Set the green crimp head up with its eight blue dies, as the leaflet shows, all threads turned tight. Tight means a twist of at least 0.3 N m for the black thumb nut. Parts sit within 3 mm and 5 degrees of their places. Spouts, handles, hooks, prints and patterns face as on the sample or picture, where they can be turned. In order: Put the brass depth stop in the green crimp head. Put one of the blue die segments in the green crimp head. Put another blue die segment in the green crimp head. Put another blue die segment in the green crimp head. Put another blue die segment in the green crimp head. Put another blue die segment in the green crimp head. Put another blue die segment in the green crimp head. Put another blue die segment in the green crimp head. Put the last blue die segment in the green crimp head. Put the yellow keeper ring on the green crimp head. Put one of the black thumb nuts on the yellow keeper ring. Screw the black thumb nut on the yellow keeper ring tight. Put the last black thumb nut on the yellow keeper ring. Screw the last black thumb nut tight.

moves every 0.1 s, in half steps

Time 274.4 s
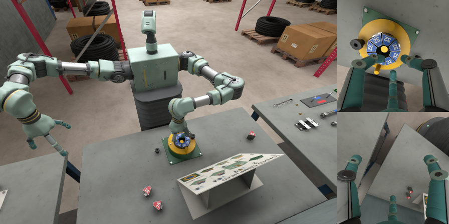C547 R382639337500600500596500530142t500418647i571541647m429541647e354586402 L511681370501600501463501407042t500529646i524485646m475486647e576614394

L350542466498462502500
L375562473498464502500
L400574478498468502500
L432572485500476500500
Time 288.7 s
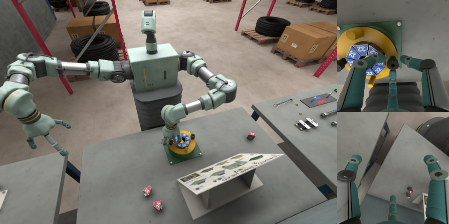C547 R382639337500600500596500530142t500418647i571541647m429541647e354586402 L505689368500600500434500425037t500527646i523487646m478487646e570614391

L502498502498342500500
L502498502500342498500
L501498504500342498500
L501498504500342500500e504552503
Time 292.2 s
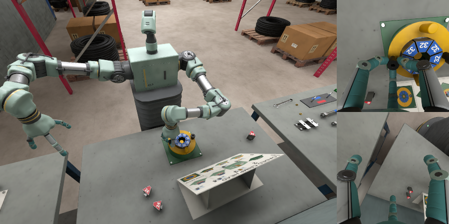C547 R382639337500600500596500530142t500418647i571541647m429541647e354586402 L505689368500600500573500568022t500519646i516491646m484491645e570641394

L502498502500588500500
L502498502500624500500
L502498502500644500500
L502498502500652502500
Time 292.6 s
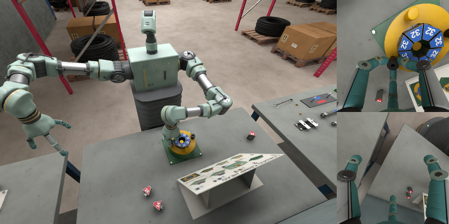C547 R382639337500600500596500530142t500418647i571541647m429541647e354586402 L505689368500600500597500523022t500519646i516490646m483491645e571636393

L502498500500654502500e503456494
L502498500500656502500
L502498500500656500500
L502498500500656500500
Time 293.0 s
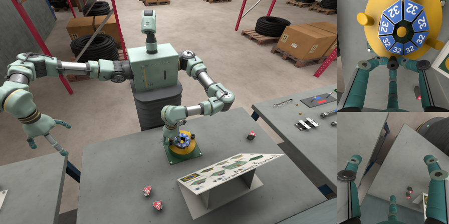C547 R382639337500600500596500530142t500418647i571541647m429541647e354586402 L505689368500600500585500447022t500519646i516490646m484491645e571629392

L502498500500656500500m519509489
L502498502500656502500
L502498502500656502500
L502498502500656502500
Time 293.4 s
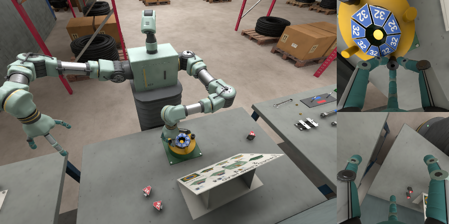C547 R382639337500600500596500530142t500418647i571541647m429541647e354586402 L505689368500600500521500402022t500518646i516490646m484490646e571622391

L502498502500656500500
L502498502500656500500
L502498502500656500500
L502498502500656500500
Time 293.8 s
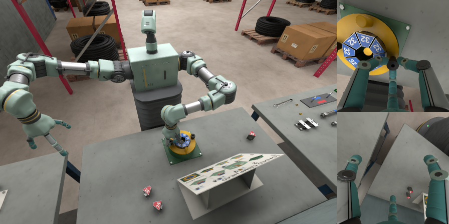C547 R382639337500600500596500530142t500418647i571541647m429541647e354586402 L505689368500600500444500417022t500518646i516490646m484490646e570615391

L502498500500658500500t500488494i484511491m517509491
L502498500500658500500t500490495i486510492m515507492
L502498500500658500500t500490496i487509493m515507493
L502498500500656500500t500488495i485510492m517508492
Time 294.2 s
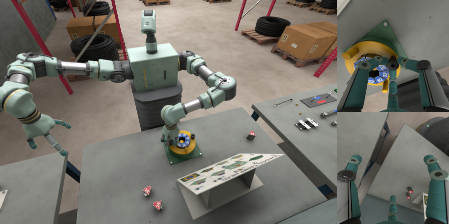C547 R382639337500600500596500530142t500418647i571541647m429541647e354586402 L505689368501600500402500483022t500519646i516490646m483491646e568609391

L502498502502656500500t500487494i483511490m519509490
L502498502502656500500t500486493i483512490m520509489
L502498500502656500500
L502498500500656502500
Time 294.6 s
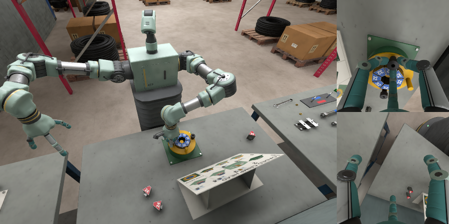C547 R382639337500600500596500530142t500418647i571541647m429541647e354586402 L505689368501600500419500559022t500519646i515490646m483491646e566604391

L502498502500656502500
L502498502500656502500
L502498502500656500500
L502498500500656500500
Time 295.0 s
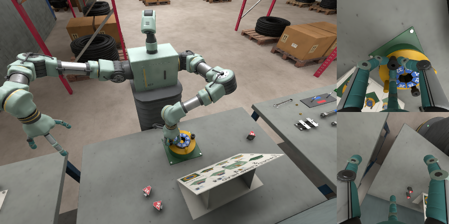C547 R382639337500600500596500530142t500418647i571541647m429541647e354586402 L505690368500600500485500599022t500519646i516491646m484491645e565601391

L502498500500650500500
L502498500500612500500
L502498502500570500500
hold
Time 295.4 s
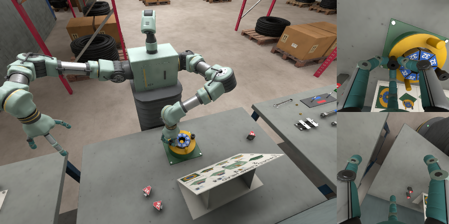C547 R382639337500600500596500530142t500418647i571541647m429541647e354586402 L505690368500600500548500588022t500519646i516491646m484491645e564598391

hold
Lt500485493i481510490m518508490
hold
Lt500488495i486508493m514506493
L502496500t500496499i495503498m505502498
Lt500501500i501500500m499500500
L502494500t500502500i502499500m498499500
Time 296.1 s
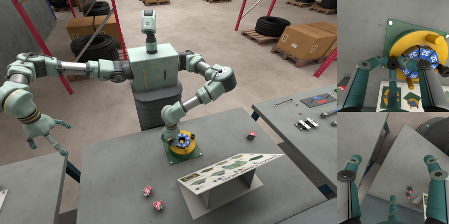C547 R382639337500600500596500530142t500418647i571541647m429541647e354586402 L505689368500600500553500585025t500521646i518490647m483490646e563598391

L502494502500496500500t500503500i502499500m497498500
L502494502500480500500t500503500i503498500m497498500
L501496504500456500500t500503499
L501498504498418500500i503498500m498499500
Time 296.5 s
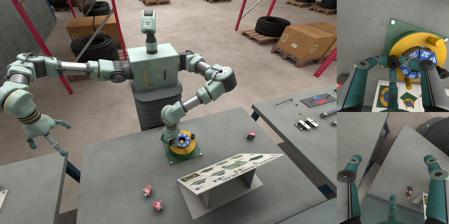C547 R382639337500600500596500530142t500418647i571541647m429541647e354586402 L505689368500600500542500591032t500525646i521489647m480488646e564598391

L501498504498384500500t500501500m498499500e509524498
L501496504498360500500t500501501m498499501
L501496504500348500500t500501501i501499500m498499501
L502496502500344500500
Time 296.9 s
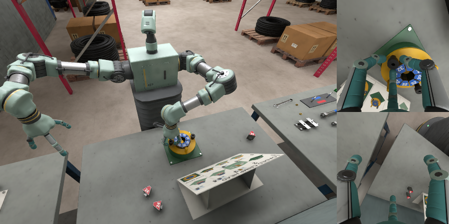C547 R382639337500600500596500530142t500418647i571541647m429541647e354586402 L505689368500600500475500597036t500526647i523487647m478487647e565601391

L502498502500342500500
L502498502500342500500
L501498504498342500500
L502498502498342500500
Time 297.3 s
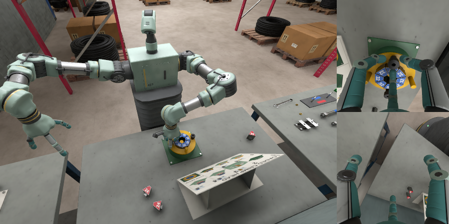C547 R382639337500600500596500530142t500418647i571541647m429541647e354586402 L505689368500600500413500549036t500526647i523487647m478487647e567605391

L501498504498342500500
L502498502500342500500
L502498502500342500500
L502498502500342500500
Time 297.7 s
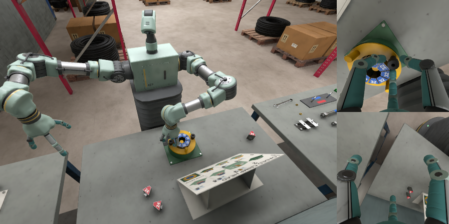C547 R382639337500600500596500530142t500418647i571541647m429541647e354586402 L505689368500600500404500471036t500526647i523487647m478487647e569609391

L502498502498342500500
L501498504498342500500
L499496504498342500500
L501498504500342500500
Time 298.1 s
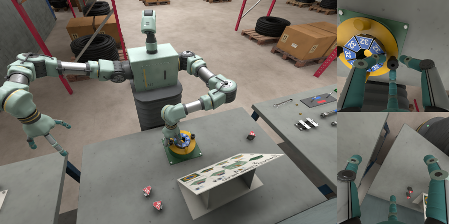C547 R382639337500600500596500530142t500418647i571541647m429541647e354586402 L505689368500600500455500411036t500526647i523487647m478487647e570614391

L502498502500342500500e504548499
L502498502500342500500
L502498502500342500500
L502496502500342500500
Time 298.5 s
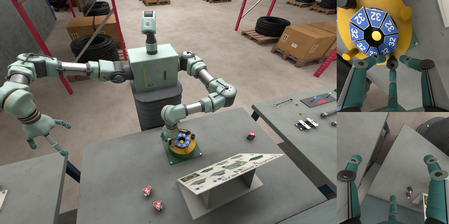C547 R382639337500600500595500530142t500418647i571541647m429541647e354586402 L505689368500600500524500403036t500526647i523487647m478487647e571621391

L501498504500342500500
L499498504500342498500
L499498504500342498500
L500498502500342498500
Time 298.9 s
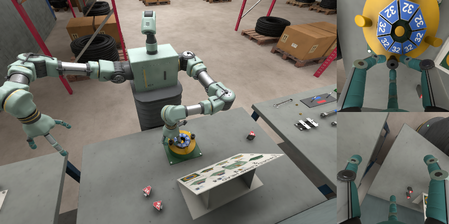C547 R382639337500600500596500530142t500418647i571541647m429541647e354586402 L505689368500600500592500460036t500526647i523487647m478487647e571628392

L502498502500342500500
L502500502498342500500e493558507
L501502504498350500500
L501502504500386500500
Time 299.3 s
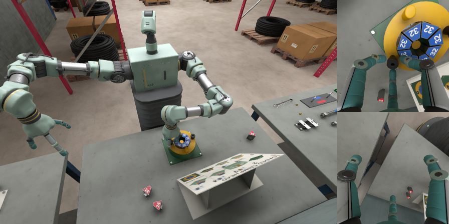C547 R382639337500600500596500530142t500418647i571541647m429541647e354586402 L505689368500600500593500538036t500526647i523487647m478487647e571636393

hold
L502498502500468500500
L502498502
hold
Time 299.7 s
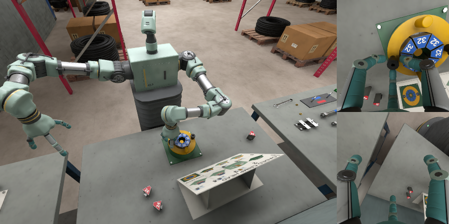C547 R382639337500600500596500530142t500418647i571541647m429541647e354586402 L505689368500600500583500556036t500526647i523487647m478487647e570639393

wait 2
Lt500496500i496502500m504502500
Lt500495500
Lt500495500i495503500m505503500
Lt500495500i495503500m505503500
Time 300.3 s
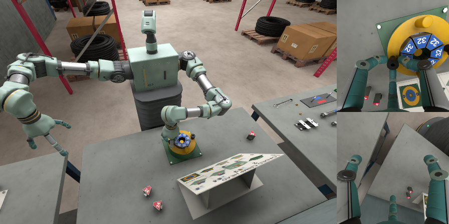C547 R382639337500600500596500530142t500418647i571541647m429541647e354586402 L505689368500600500583500556027t500521647i519489647m482489647e570639393

Lt500495500i495503500m504503500
Lt500499500i499501500m501501500
Lt500494497i492505496m508505496
Lt500488494i484509491m516509491
Lt500483491i479512487m521512487
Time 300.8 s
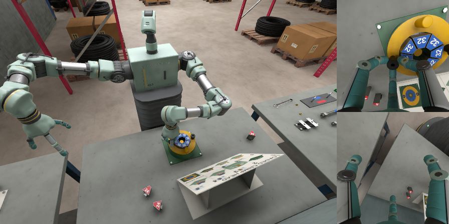C547 R382639337500600500596500530142t500418647i571541647m429541647e354586402 L505689368500600500583500556023t500520647i517490647m484490647e570639393

Lt500484492
hold
Lm519512489
L500496502500508500500
L500496502500544500500
L502498502500586500500
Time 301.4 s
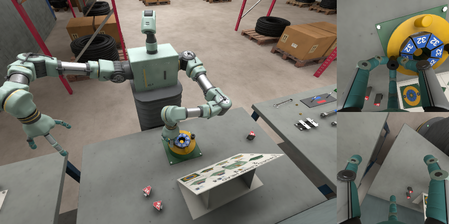C547 R382639337500600500596500530142t500418647i571541647m429541647e354586402 L505690368500600500585500553022t500519646i517490646m484491646e570639393

L502498502500622500500
L502498502500642502500
L502498502500648502500
L502496502500652502500
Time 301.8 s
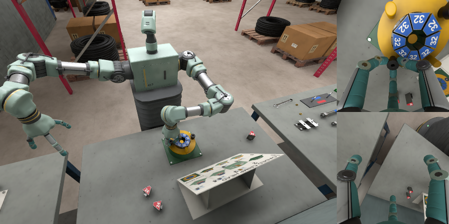C547 R382639337500600500596500530142t500418647i571541647m429541647e354586402 L505690368500600500600500490022t500519646i516490646m484492646e571632392

L502496502500652500500i482512489m520510489
L502496502500652500500
L502496502500652500500
L502496502500652500500
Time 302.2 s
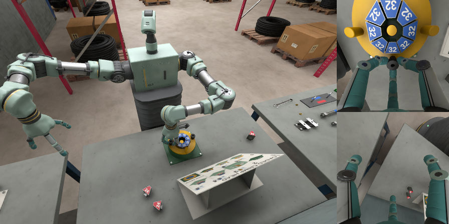C547 R382639337500600500596500530142t500418647i571541647m429541647e354586402 L505690368500600500564500423022t500519646i516490646m484491646e571625391

L502498502500654500500
L502498500500654500500
L502498500500654500500
L502496500500652500500i482513489m521510488
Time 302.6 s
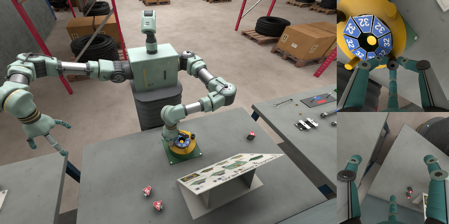C547 R382639337500600500596500530142t500418647i571541647m429541647e354586402 L505690368500600500490500400022t500519646i516490646m484491646e570618391

L502496500500652500500
L502496500500652500500
L502498500500652500500
L502496500500652500500
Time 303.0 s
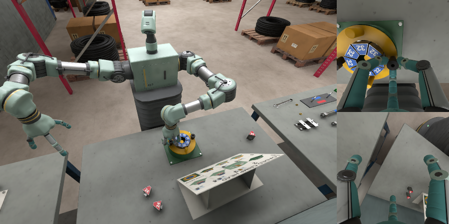C547 R382639337500600500596500530142t500418647i571541647m429541647e354586402 L505690368500600500430500429022t500519646i516490646m484491646e569612391

L502496500500654500500
L502496500500654500500
L502496500500654500500
L502496500500652500500
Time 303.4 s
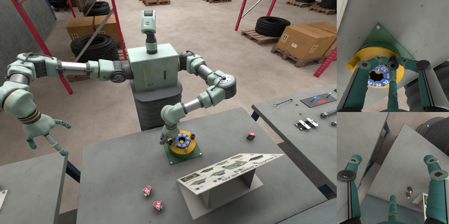C547 R382639337500600500596500530142t500418647i571541647m429541647e354586402 L505690368500600500400500509022t500519646i516490646m484491646e567607391

L502498500500652500500
L502496500500652500500
L502496500502654500500
L502496500502654500500
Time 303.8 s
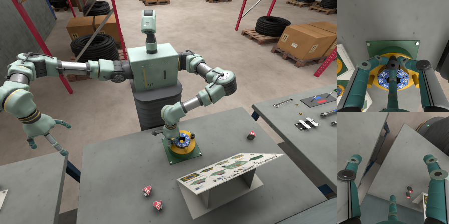C547 R382639337500600500596500530142t500418647i571541647m429541647e354586402 L505690368500600500436500577022t500519646i516490646m484491646e566603391

L502498500500654500500i483514489m521509488
L502496500500652502500
L502496500500652502500
L500496500500646500500
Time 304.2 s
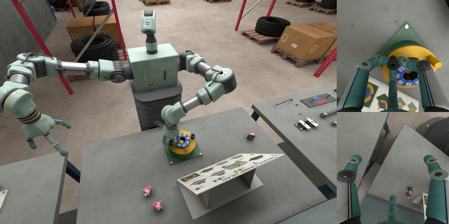C547 R382639337500600500596500530142t500418647i571541647m429541647e354586402 L505690368500600500509500600022t500519646i517491646m484491646e564599391

L500496502500610500500
Li481512489
L502496502500530500500
hold
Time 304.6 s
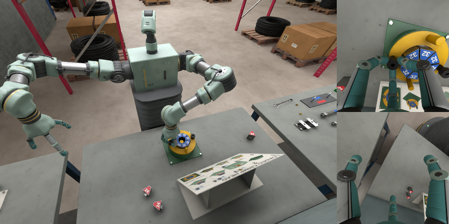C547 R382639337500600500596500530142t500418647i571541647m429541647e354586402 L505690368500600500553500585022t500519646i517491646m485491646e563598391

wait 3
Lt500488495i485509492m515508492
L502494502t500496499i495503498m505503498
Lt500501500i501500500m499500500
L502492502500498500500t500502500i502499500m498499500
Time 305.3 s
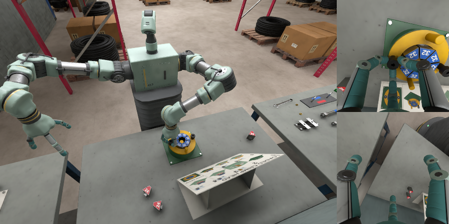C547 R382639337500600500596500530142t500418647i571541647m429541647e354586402 L505690368500600500554500584024t500521647i518491647m484491646e563598391

L502494502500480500500t500503499i502499499m497498499
L502494502500456500500t500504499i503498499m497498499
L501496504498418500500t500505500i504497500m495497500
L499498504498386500500t500503501
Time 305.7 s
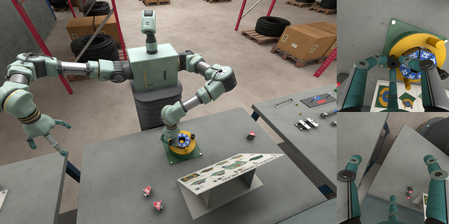C547 R382639337500600500596500530142t500418647i571541647m429541647e354586402 L505689368500600500539500592032t500525646i521489646m480489646e564598391

L499496504498362500500i502498501e511526498
L502496502500350500500
L502496502500344500500
L504498503500342500500
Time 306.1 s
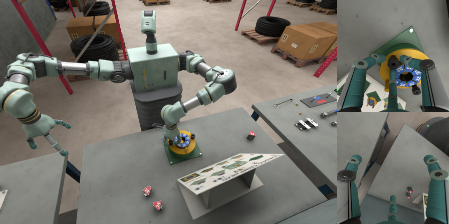C547 R382639337500600500596500530142t500418647i571541647m429541647e354586402 L505689368500600500468500595037t500526647i524487647m478487646e565601391

L502496502498342500500
L501498504498342500500
L499496504498342500500
L501498504500342500500
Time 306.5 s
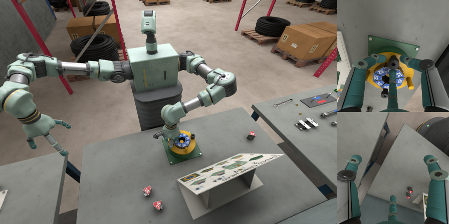C547 R382639337500600500596500530142t500418647i571541647m429541647e354586402 L505689368500600500409500542037t500526647i524487647m478487646e567605391

L502498502500342500500
L502498502500342500500
L502498502498342500500
L502498502498342500500
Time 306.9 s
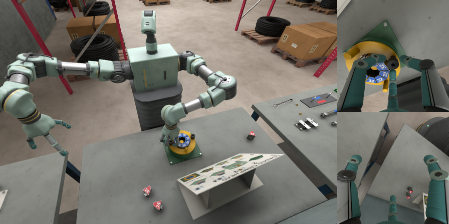C547 R382639337500600500596500530142t500418647i571541647m429541647e354586402 L505689368500600500407500463037t500526647i524487647m478487646e569609391

L501498504498342500500
L501498504500342500500
L501498504500342500500
L502498502500342500500
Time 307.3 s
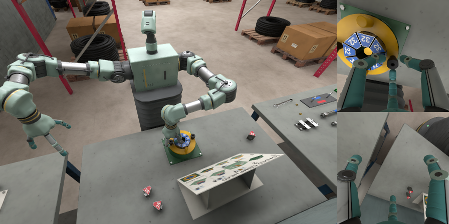C547 R382639337500600500596500530142t500418647i571541647m429541647e354586402 L505689368500600500462500407037t500526647i524487647m478487646e570615391

L502498502500340500500
L502498502500342500500
L502498502500342500500e504554503
L502498502500342498500
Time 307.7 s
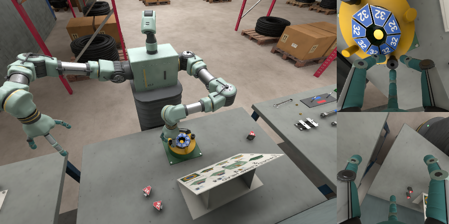C547 R382639337500600500596500530142t500418647i571541647m429541647e354586402 L505689368500600500532500405037t500526647i524487647m478487646e571621391

L501498504500342498500
L499498504498342498500
L499498504498342500500
L500498502498342500500
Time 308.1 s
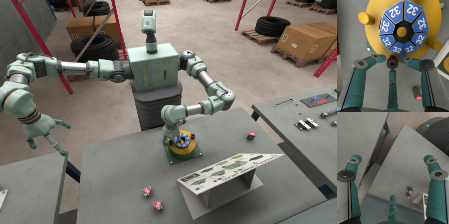C547 R382639337500600500596500530142t500418647i571541647m429541647e354586402 L505689368500600500591500458037t500526647i524487647m478487646e571629392

L502500502500342500500
L502502502500350500500
L502502502500386500500
hold
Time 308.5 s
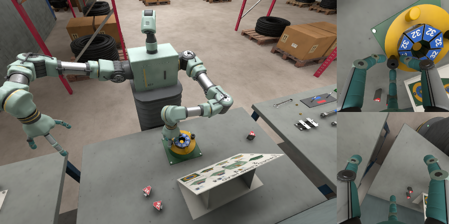C547 R382639337500600500596500530142t500418647i571541647m429541647e354586402 L505689368500600500591500542037t500526647i524487647m478487646e571636393

hold
hold
hold
hold
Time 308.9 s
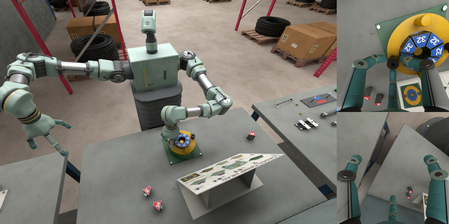C547 R382639337500600500596500530142t500418647i571541647m429541647e354586402 L505689368500600500584500554037t500526647i524487647m478487646e571637393

Lt500495500i495502500m503502501
L501496504t500494500i495503500
Lt500494499i494503499m504502500
Lt500494500i494503500m505503500
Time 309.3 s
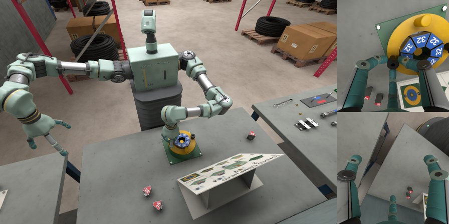C547 R382639337500600500596500530142t500418647i571541647m429541647e354586402 L505689368500600500584500554028t500521647i519489647m481489647e571637393

Lt500499500i495503500m505503500
Li499500500
Lt500495498i494503497m505503498
Lt500488494i487508492m512507493
Lt500483492i481511489m517510489
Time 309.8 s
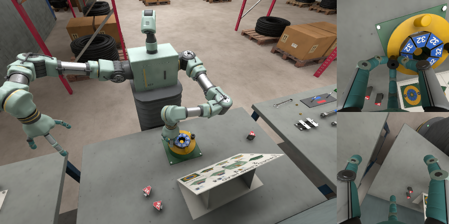C547 R382639337500600500596500530142t500418647i571541647m429541647e354586402 L505689368500600500584500554025t500521647i518490647m483490647e571637393

Lt500487494i485509492m514508492
hold
Lm513508493
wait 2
L502496502500506500500
L502498502500542500500
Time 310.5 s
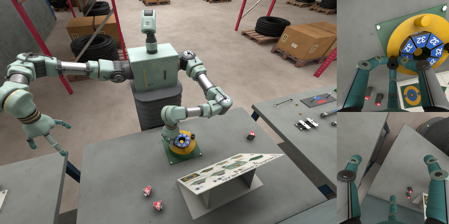C547 R382639337500600500596500530142t500418647i571541647m429541647e354586402 L505689368500600500584500554023t500519646i517490647m484490646e571637393

L502498502500586500500
L502498502500622500500
L502498502500642500500
L502498502500648500500
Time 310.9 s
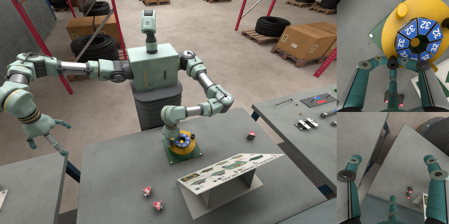C547 R382639337500600500596500530142t500418647i571541647m429541647e354586402 L505689368500600500600500507023t500519646i516490646m483491646e571632392

L502498502500650502500
L502498502500652502500i487511493m514507493
L502498502500652502500t500487495i486512492m515507492
L502498502500652500500t500488495i487511492
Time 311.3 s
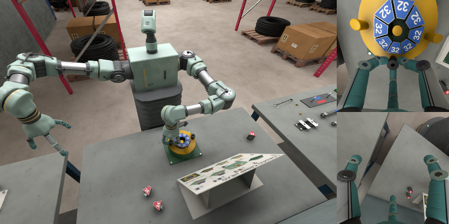C547 R382639337500600500596500530142t500418647i571541647m429541647e354586402 L505689368500600500576500435023t500519646i516490647m483491646e571625392

L502498502500652500500
L502498502500652500500
L502498502500652500500
L502498502500654500500
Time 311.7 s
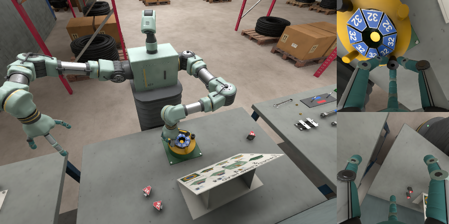C547 R382639337500600500596500530142t500418647i571541647m429541647e354586402 L505690368500600500509500400023t500519647i517490646m483491646e571618391

L502498502500654500500
L502498500500654500500
L502498500500652500500
L502498500500652500500i486512492m516508492
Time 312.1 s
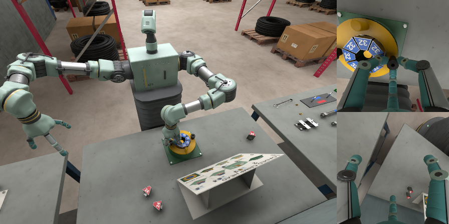C547 R382639337500600500596500530142t500418647i571541647m429541647e354586402 L505690368500600500443500418023t500519647i516490646m483491646e569612391

L502498502500652500500
L502498502500652500500t500486493i484513490m518509490
L502498502502652500500t500484493i483514489m520510489
L502498500502652500500t500486493i485513490m518508490
